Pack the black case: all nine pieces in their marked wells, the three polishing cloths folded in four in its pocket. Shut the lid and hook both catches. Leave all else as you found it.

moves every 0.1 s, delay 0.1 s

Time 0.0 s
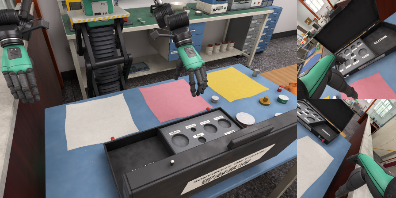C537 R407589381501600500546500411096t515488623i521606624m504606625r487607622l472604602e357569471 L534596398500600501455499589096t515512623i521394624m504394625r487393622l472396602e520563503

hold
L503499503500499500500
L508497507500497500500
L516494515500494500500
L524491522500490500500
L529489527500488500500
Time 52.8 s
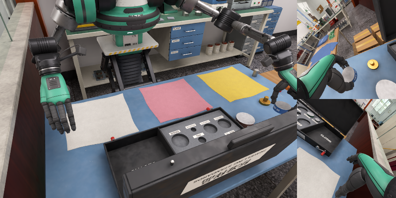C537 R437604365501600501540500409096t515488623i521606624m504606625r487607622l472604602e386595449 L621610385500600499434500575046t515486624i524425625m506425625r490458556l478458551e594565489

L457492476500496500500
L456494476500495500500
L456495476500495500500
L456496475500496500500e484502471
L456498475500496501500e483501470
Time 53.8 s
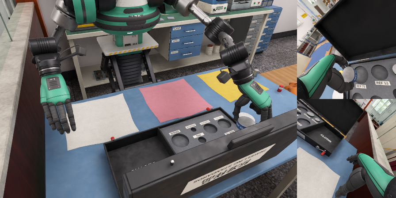C537 R437604365501600501540500409096t515488623i521606624m504606625r487607622l472604602e386595449 L578608361500600500424500564046t515486624i524425625m506425625r490458556l478458551e577568462

L461509475
L465513476
L477519482
L488522489
L497518496
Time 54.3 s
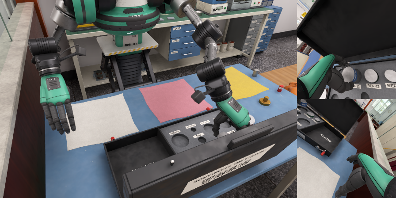C537 R437604365501600501540500409096t515488623i521606624m504606625r487607622l472604602e386595449 L561615350500600500422500563046t515486624i524425625m506425625r490458556l478458551e561568450

L499511499
L500505501
hold
hold
L500498500
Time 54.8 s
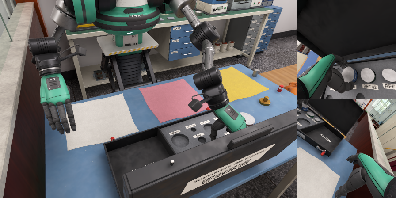C537 R437604365501600501540500409096t515488623i521606624m504606625r487607622l472604602e386595449 L561620349500600500422500563046t515486624i524425625m506425625r490458556l478458551e558570449

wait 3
L501499500
L502500500
L502500500
L501501501
L500502501
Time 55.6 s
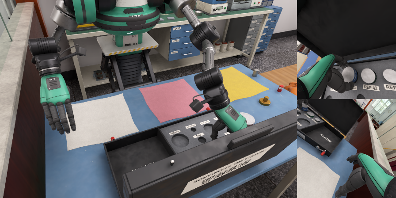C537 R437604365501600501540500409096t515488623i521606624m504606625r487607622l472604602e386595449 L561621349500600500422500563046t515486624i524425625m506425625r490458556l478458551e558569449

L500503501
L500503500
L500503500
L499503500
L499503500
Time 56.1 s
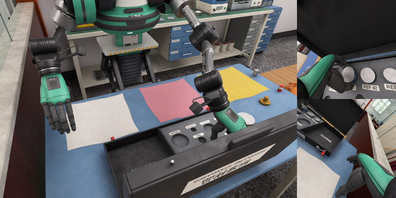C537 R437604365501600501540500409096t515488623i521606624m504606625r487607622l472604602e386595449 L561623349500600500422500563046t515486624i524425625m506425625r490458556l478458551e558570449

hold
hold
Lt501484498m500507499r500499500
hold
L500499501t501488498i499506499m500505499
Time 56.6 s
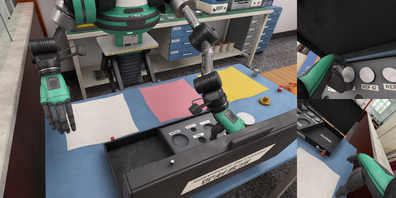C537 R437604365501600501540500409096t515488623i521606624m504606625r487607622l472604602e386595449 L561624349500600500422500563046t515486624i524425625m506425625r490457556l478458551e557570449

Lt500496500i500502500m500502500
Lt500501500i500499500m500500499r500501500
L500498500t500501500i500499500m500499500
Lt500502500i500498500m500498499
Lt500502500i500497500m500497500
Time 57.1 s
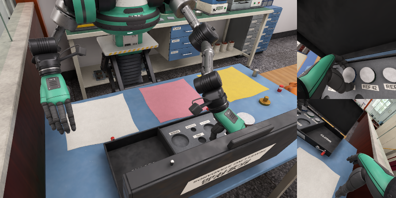C537 R437604365501600501540500409096t515488623i521606624m504606625r487607622l472604602e386595449 L561624349500600500422500563050t515488625i524423625m506423626r490458556l478458551e558570449

L500499500t500503500i500496500m500496500
L500494501t500502500m500496500r500500501l500500501e504496499
L501487502t500501500i500497500m500496500r500501504l500501503
L504476507t500499500i500497500l501503504
L509471516501501500500t500501500i500496500m500497500r500501507l500501504
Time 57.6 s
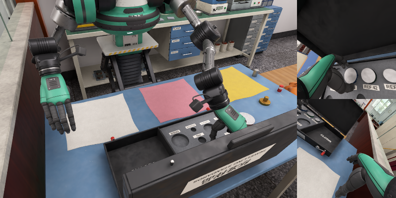C537 R437604365501600501540500409096t515488623i521606624m504606625r487607622l472604602e386595449 L562618350500600500422500563058t515491625i524418625m506418625r490459559l478460553e561569450

L518476526500502500500t500502500i500496500m500496500r500501505
L527487535500503500500t500502500m500497500r500501504l500500502
L532495539501503500500t500504500i500495500m500495500r500500502l501500502e538505538
L534497539501504500500t500502500i500497500m500498500r500500502
L534499538501504500500t500506500i500494500m500495500l500500502
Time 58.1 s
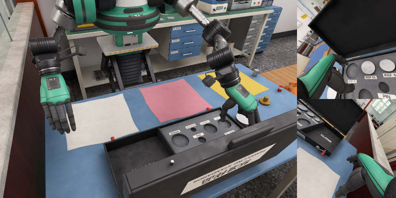C537 R437604365501600501540500409096t515488623i521606624m504606625r487607622l472604602e386595449 L573611365500600500425501566066t515493625i524413625m506413625r490460565l478460557e575571462

L534501537500504500500t500503500i500498500m500498500l500500502
L534502537500504500500t500507500i500494500m500494500
L534504537501503500500t500503500i500497500m500497500
L532507535501502500500t500507500i500493500m500493500l501501501
L529510530t500503500i500497500m500497500e515492534
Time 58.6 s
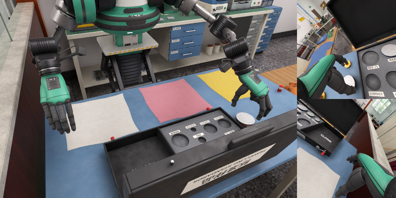C537 R437604365501600501540500409096t515488623i521606624m504606625r487607622l472604602e386595449 L590612384501600500430500571079t515500625i524406625m506407625r490460566l478460559e589571483

L520511521t500504500i500496500m500495500
L511511512
L504507504m500498500
hold
L500500500
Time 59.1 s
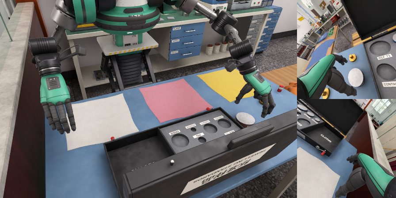C537 R437604365501600501540500409096t515488623i521606624m504606625r487607622l472604602e386595449 L598617391500600500430500571089t515505625i524401625m506402625r490460566l479461560e593569494

hold
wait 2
L500504500t500498500i500501500m500501500
L500508500t500493501i499503501m500503500r500500498l500500498
L500513500t500499500i500501500m500501500r499500500l499500500
L500515499t500495501i500503500m500503500r500500499l500500499
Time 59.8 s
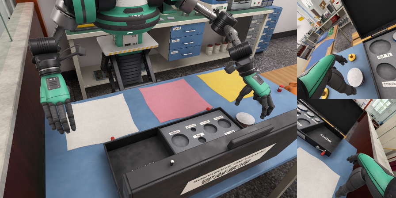C537 R437604365501600501540500409096t515488623i521606624m504606625r487607622l472604602e386595449 L598619392500600500430500571083t515501625i524403626m506403625r490460565l479461559e593569494

L500516499t500502500i500499500m500501500r500500501l500500501
L500516500t500496500i500501500m500503500r500499500l501500500
L500517500499501500500t500503499i500499500m500499500r500500501l500500501
L500516500
L500513500
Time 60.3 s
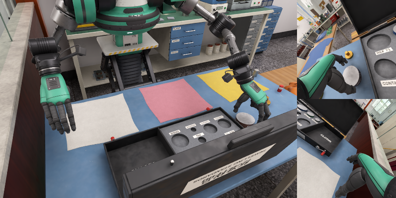C537 R437604365501600501540500409096t515488623i521606624m504606625r487607622l472604602e386595449 L598628391500600500430500572081t515500625i524404626m506405625r490460566l479461559e591572494

L500510501
L500506500
hold
hold
Lt500498500i500501500m500503500
Lt500496500i500503500m500505500
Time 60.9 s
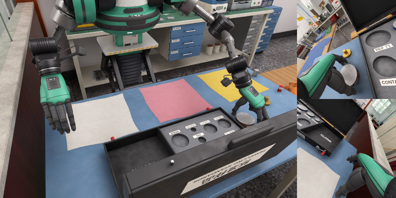C537 R437604365501600501540500409096t515488623i521606624m504606625r487607622l472604602e386595449 L598632391500600500430501572084t515503625i524403626m506404625r490460566l478461560e590574494

Lt500496500
Lt500496500i500503500m500505500
Lt500496500i500503500m500505500
Lt500496500i500503500m500505500
Lt500501500i500503500m500505500
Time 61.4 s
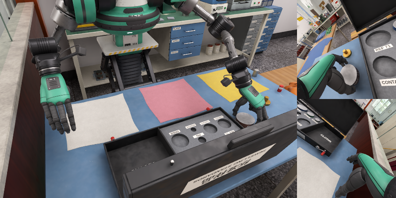C537 R437604365501600501540500409096t515488623i521606624m504606625r487607622l472604602e386595449 L598631391500600500430501572073t515497625i524408626m506412625r490460566l478461560e590574494

Li500503500m500505500
L500500500i500503500m500505500
Li500503500m500499500
Li500503500m500499500
Li500503500
Li500503500
Li500504500
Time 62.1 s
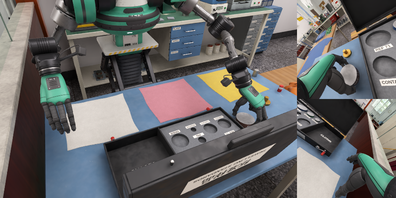C537 R437604365501600501540500409096t515488623i521606624m504606625r487607622l472604602e386595449 L598632391500600500430501572069t515499625i524416626m506414626r490460566l478461560e590574494

hold
Lt500496500i500501499m500502499
Lt501484500i499505499m500508498r500500498l501500498
Lt501473499i499511499m500513498r500500497
Lt502471498i499514499m500514498l501500497
Lt501470497i499516499m500516498r500500497l501500497
Lm500516497r500500497
Lr500500497l500500498
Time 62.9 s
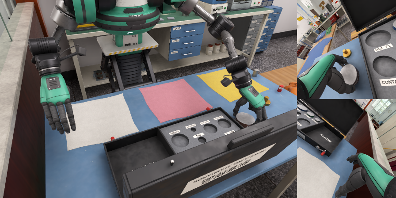C537 R437604365501600501540500409096t515488623i521606624m504606625r487607622l472604602e386595449 L598632391500600500430500572064t515495625i524417625m506417625r490460563l479461557e590574494

Lr500500497l500500498
hold
Lr500499497l500499498
L500498500
L500494500
L500487500500499500500r499499499l500499499
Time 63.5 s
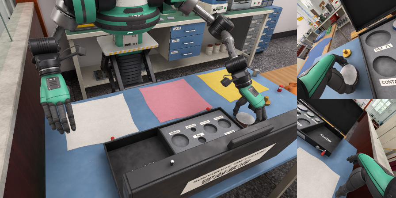C537 R437604365501600501540500409096t515488623i521606624m504606625r487607622l472604602e386595449 L598632391500600500430500572064t515496625i524417626m506417625r491459558l479460553e590574494

L499473499500498500500
L497464497500496500500
L492460489500493501500r500499499l500499499e501492483
L487465480500490501500e495495471
L481475471500488500500
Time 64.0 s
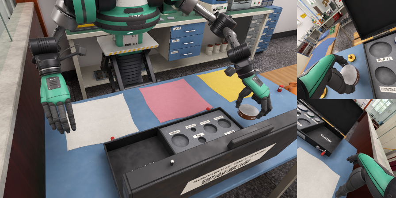C537 R437604365501600501540500409096t515488623i521606624m504606625r487607622l472604602e386595449 L595616387500600500424500565064t515496625i524417626m506417625r490458557l478458551e591571488

L477486466501486500500
L474493464501486500500
L475495463500486500500
L476498463500488500500
L477501464500490500500
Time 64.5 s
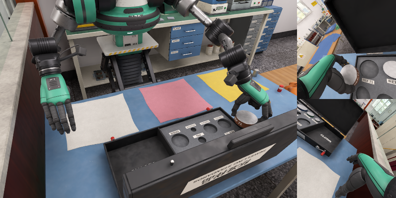C537 R437604365501600501540500409096t515488623i521606624m504606625r487607622l472604602e386595449 L583612368499600501410499544064t515496625i524417626m506417625r490458556l478458551e576571464

L482510468500493500500
L489517475
L496518486t503470496r500499499
L499513495
L501507500
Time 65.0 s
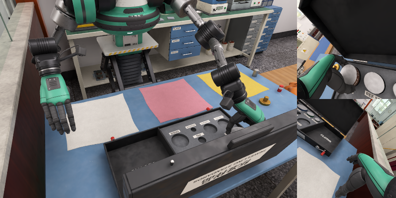C537 R437605365501600501540500409096t515488623i521606624m504606625r487607622l472604602e386595449 L578619357499600501408499538064t515495625i524417626m506417625r490458556l478458551e565569452

L500501501499500500500
hold
hold
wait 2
L501499501
hold
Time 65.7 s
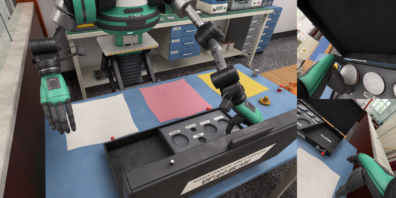C537 R437604365501600501540500409096t515488623i521606624m504606625r487607622l472604602e386595449 L578621357499600500408499538064t516495624i524417626m506417625r490457556l478458551e564570453

L501500501
L500501501
L500503501t501470497
L500503500
L500503500
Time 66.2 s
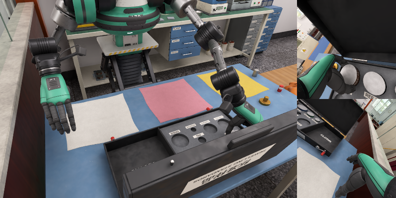C537 R437604365501600501540500409096t515488623i521606624m504606625r487607622l472604602e386595449 L579622358499600500408499538064t516496624i524417626m506417625r490457556l478458551e564570453

L499502500
L499501501
hold
hold
hold
L500499500t500477499i499511499m500511498
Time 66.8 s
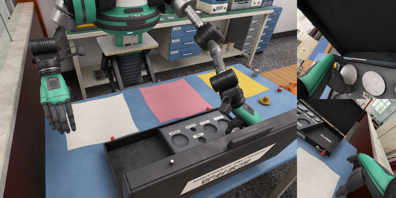C537 R437604365501600501540500409096t515488623i521606624m504606625r487607622l472604602e386595449 L578624358499600500408500538064t515496624i524417626m506417625r490457556l478458551e564571453

Lt500492500i500504500m500504499
Lt500501500i500499500m500499500
Li500498500
Lt500501500i500497500m500498500
Lt500501500i500497500m500497500
L500496501t500503500i500497500m500496500
L500491501m500497500
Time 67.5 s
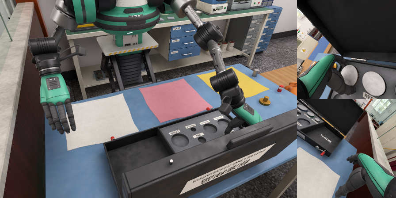C537 R437604365501600501540500409096t515488623i521606624m504606625r487607622l472604602e386595449 L578624358499600500408500538070t515499624i524414626m506415625r490457556l478458551e564571453

L500483501t501500500i500496500m500496500r500501502l500501502e507493501
L501476504t500497500r500501504l501502503
L510473513t500496500r500503505l501502505
L519476522500501500500t499497500i499499500r500501506
L531484527500503500500
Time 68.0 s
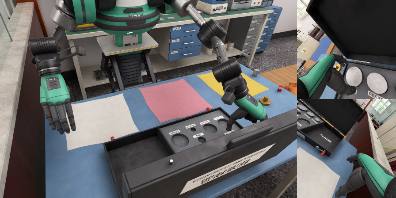C537 R437604365501600501540500409096t515488623i521606624m504606625r487607622l472604602e386595449 L581613361500600500408500538074t516498624i524410626m507410625r490460560l479460555e571569457

L539492528500504500500r500500503l500500502
L544498526501504500500r500500502
L544499524501505500500r500500502l500500502e525496529
L545499523500505500500r500500502l500500502
L545499523500505500500
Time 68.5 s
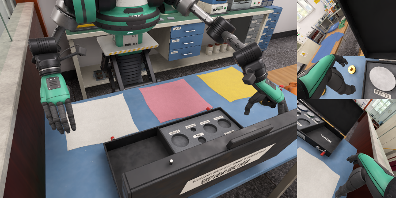C537 R437604365501600501540500409096t515488623i521606624m504606625r487607622l472604602e386595449 L601610374500600500411500546073t515497624i523409626m507410625r490460565l479461558e585568473

L545500522500505500500
L546500522500506500500t500501500i500499500m500499500
L546500521500506499500
L546501521500505499500
L545502520500505500500
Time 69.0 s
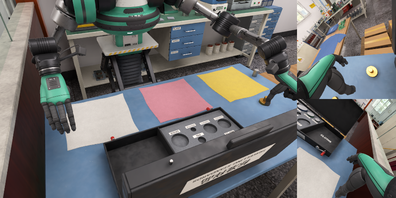C537 R437604365501600501540500409096t515488623i521606624m504606625r487607622l472604602e386595449 L623610384500600500416500553074t515498624i523409626m507409625r490460566l478461559e591566482

L546502520500504500500m500499500e508490513
L546502520500504500500
L546503520500503500500
L544506519
L542507518t500501500i500499500
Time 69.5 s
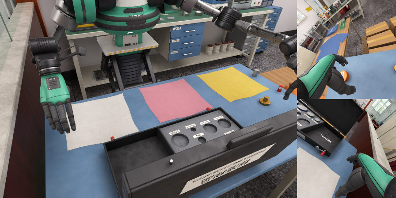C537 R437604365501600501540500409096t515488623i521606624m504606625r487607622l472604602e386595449 L649612396499600501420499560075t515498624i523409626m507408625r490460566l478461559e595562488

L535508515500500499500
L527509511
L516510507
L508508504
L503505501
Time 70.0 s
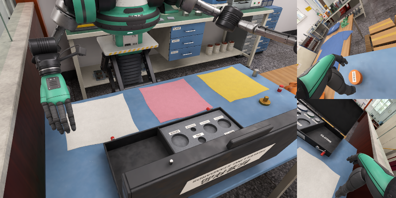C537 R437604365501600501540500409096t515488623i521606624m504606625r487607622l472604602e386595449 L663616402500600500420499560076t515499624i523408626m507408625r490460566l478461559e594561484

hold
hold
hold
L500503500
L500507500t500499500i500501500m500501500
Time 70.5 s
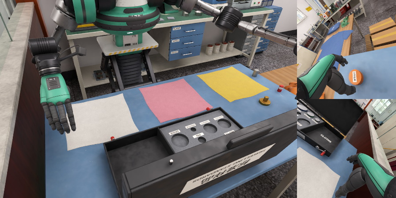C537 R437604365501600501540500409096t515488623i521606624m504606625r487607622l472604602e386595449 L664618402500600500420500560076t515499624i523408626m507408625r490460566l478461559e593562484

L499512500t500496500m500502500
L500514500499501500500t500498500
L500515500t500497500
L500515500t500501500i500502500
L499516499t500501500
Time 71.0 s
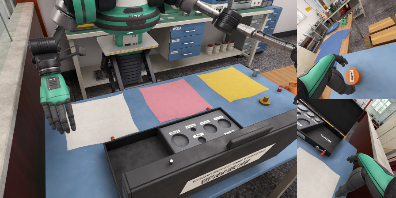C537 R437604365501600501540500409096t515488623i521606624m504606625r487607622l472604602e386595449 L664625402500600500421500561072t515496624i523409626m507410625r490460566l478461559e592564482

L500515500t500501500i500501500
L500513500
L500510500
hold
L500501500
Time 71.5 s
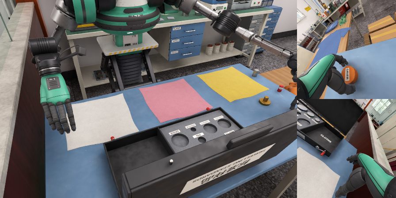C537 R437604365501600501540500409096t515488623i521606624m504606625r487607622l472604602e386595449 L664631402500600500421500561072t515497624i523410626m507410625r490460566l478461559e590565479

L500500500
Lt500495500i500504500m500505500
hold
Lt500495500m500505500
Lt500495500i500504500m500505500
Lt500495500i500504500m500505500
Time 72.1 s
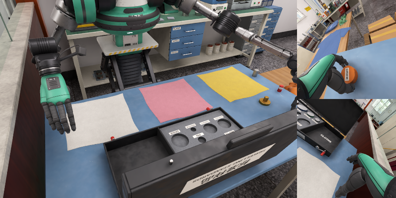C537 R437604365501600501540500409096t515488623i521606624m504606625r487607622l472604602e386595449 L664631402500600500421500561063t515492624i523414626m506415625r490460566l478461559e590565479

Li500504500m500505500
Lt500496500i500504500m500505500
Lt500501500i500504500m500501500
Li500505500
Lt500499500i501500500m500501500
Lt500493500i500501500m500503500
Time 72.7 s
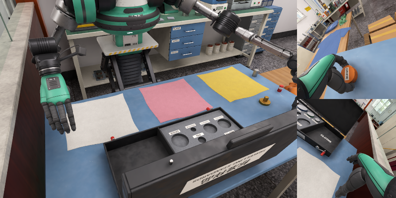C537 R437604365501600501540500409096t515488623i521606624m504606625r487607622l472604602e386595449 L664631402500600500421500561055t515490624i523421626m506420625r490460566l478461559e590565479

Lt501487499i500503499m500505499r500500497l501500498
Lt501485498i499506499m500507498
Ll501500497
Li499508499m500508498r500500497
Lt500487499l500500498
